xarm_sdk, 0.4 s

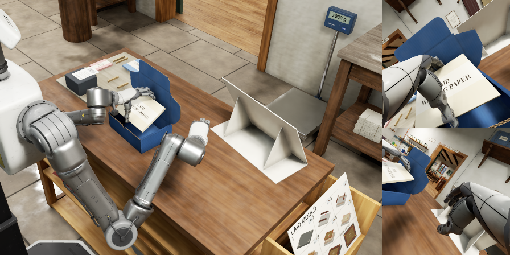R 568 -364 191, 47 29 -84, 71 44 55, 64, tips 12 11 134, 25 91 136, 6 91 136, -12 91 131. L 587 -21 131, 46 -9 -88, -88 7 -47, 104, tips 7 27 125, 24 -123 126, 6 -124 127, -11 -124 125. Base. Camera -336 -1125 1189, 59 52 -63, 69 -73 5
right.set_servo_cartesian([568.1, -363.8, 190.6, 146.6, 0.1, 121.6])
right.set_gripper_position(525)
right.move_thumb(12.0, 10.7, 134.0)
right.move_index(24.7, 91.1, 135.5)
right.move_middle(6.0, 90.9, 135.6)
right.move_ring(-11.6, 91.2, 131.0)
left.set_servo_cartesian([587.4, -20.9, 131.0, -152.1, -2.6, -96.1])
left.set_gripper_position(850)
left.move_thumb(6.7, 27.3, 125.3)
left.move_index(24.3, -123.4, 126.5)
left.move_middle(6.1, -124.0, 127.5)
left.move_ring(-11.5, -123.7, 125.0)
base.move(0.0, 0.0, 0.0)

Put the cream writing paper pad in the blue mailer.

right.set_servo_cartesian([568.2, -363.9, 190.5, 146.6, 0.1, 121.6])
right.set_gripper_position(526)
right.move_thumb(11.8, 10.6, 134.0)
right.move_index(24.7, 90.4, 135.5)
right.move_middle(6.0, 91.0, 135.6)
right.move_ring(-11.6, 91.4, 131.0)
left.set_servo_cartesian([589.5, -20.9, 80.3, -152.2, -2.6, -96.1])
left.move_thumb(4.8, -0.6, 134.7)
left.move_index(23.7, -107.9, 130.9)
left.move_middle(6.4, -114.3, 129.3)
left.move_ring(-11.1, -115.6, 127.4)
base.move(0.2, 0.1, 0.0)
